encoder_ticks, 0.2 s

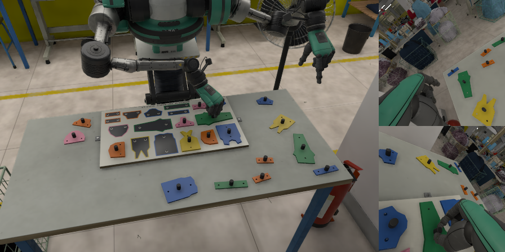R joints 88 17 -102 111 40 -61 65, 396 128 23, 0 0 -100, 72 69 0, 3, tips 15 34 125, 16 57 126, 7 45 63, -10 42 56, -22 42 51. L joints 13 65 28 114 65 -91 15, 466 448 227, -1 -1 -100, -100 -8 1, 72, tips 15 12 123, 15 -105 124, 6 -44 75, -10 -40 66, -21 -39 59. Torso joints 199. Base. Camera 1261 -135 783, -72 14 -68, 19 98 0
3052,2240,891,3316,2500,1355,2786,3,15,34,125,16,57,126,7,45,63,-10,42,56,-22,42,51,2190,2784,2362,3347,2788,1018,2217,72,15,12,123,15,-105,124,6,-44,75,-10,-40,66,-21,-39,59,199,0,0,2048

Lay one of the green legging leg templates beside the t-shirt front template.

3051,2240,890,3313,2499,1357,2785,0,16,37,124,16,53,125,7,45,63,-11,42,56,-21,41,51,2206,2796,2314,3330,2772,1048,2241,61,15,5,125,15,-92,126,6,-43,75,-10,-40,66,-21,-39,59,199,0,0,2048
